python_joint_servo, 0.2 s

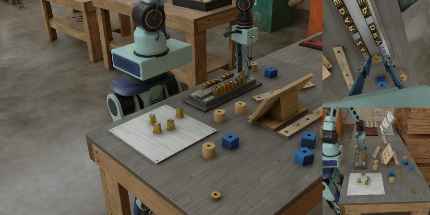R joints -77 27 -28 126 24 32 129, 266 301 65, 0 0 -100, -99 14 0, 38. Torso joints 400. Base. Camera 1247 -875 704, -71 53 -47, 62 78 -7
arm.servo_j([-1.342, 0.468, -0.496, 2.203, 0.414, 0.555, 2.247])
arm.gripper.move(0.038)
torso.move(0.400)
base.move(0.000, 0.000, 0.000)

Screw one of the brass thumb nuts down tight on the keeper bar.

arm.servo_j([-1.263, 0.451, -0.409, 2.205, 0.341, 0.540, 1.976])
